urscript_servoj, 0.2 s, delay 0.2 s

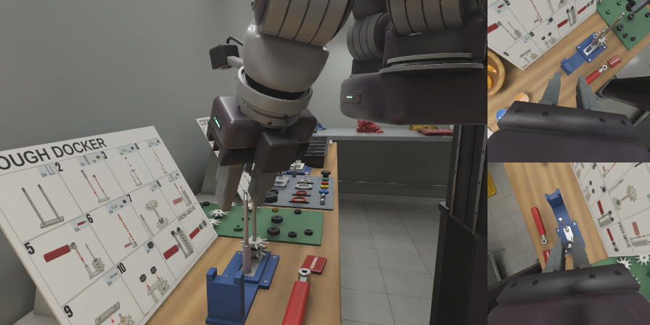R joints -40 19 48 102 136 23 14, 327 114 198, 17 50 -85, 95 -31 1, 19. L joints 54 17 48 99 51 40 23, 312 348 213, 30 -44 -84, -83 -56 -1, 32. Torso joints 884. Base. Camera 246 719 326, 16 -97 -19, -99 -16 -2
servoj([-0.6941, 0.3262, 0.8455, 1.7786, 2.3658, 0.4028, 0.2438]) # right
rq_move(205) # right
servoj([0.9489, 0.3018, 0.8411, 1.7193, 0.8927, 0.7063, 0.3978]) # left
rq_move(168) # left
set_torso([0.884])
set_base([0.000, 0.000, 0.0000])

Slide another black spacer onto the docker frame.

servoj([-0.7036, 0.3615, 0.8684, 1.7321, 2.3945, 0.4091, 0.2229]) # right
rq_move(228) # right
servoj([0.9496, 0.3029, 0.8407, 1.7185, 0.8919, 0.7074, 0.3979]) # left
set_base([0.000, 0.000, 0.0004])
